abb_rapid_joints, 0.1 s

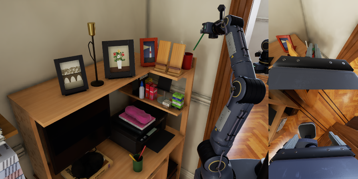R joints -12 12 10 73 -21 102 19, 420 -202 505, 0 0 -100, 0 -100 0, 110. L joints 85 -31 86 56 -5 58 6, 505 136 788, 93 14 -34, 9 -98 -16, 6. Torso joints 547. Camera -558 597 1034, 88 -7 -48, -9 -100 -1
T_ROB_R: MoveAbsJ [-12.3,12.2,9.8,72.9,-21.0,102.1,18.9], vmax, fine, tool0;
T_ROB_R: g_MoveTo 110.0;
T_ROB_L: MoveAbsJ [85.0,-30.6,85.9,55.9,-5.5,57.6,6.2], vmax, fine, tool0;
T_ROB_L: g_MoveTo 6.0;
Set_torso [547.3];

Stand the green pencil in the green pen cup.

T_ROB_L: MoveAbsJ [83.5,-30.7,84.8,57.1,-5.8,57.6,6.7], vmax, fine, tool0;
T_ROB_L: g_MoveTo 0.4;
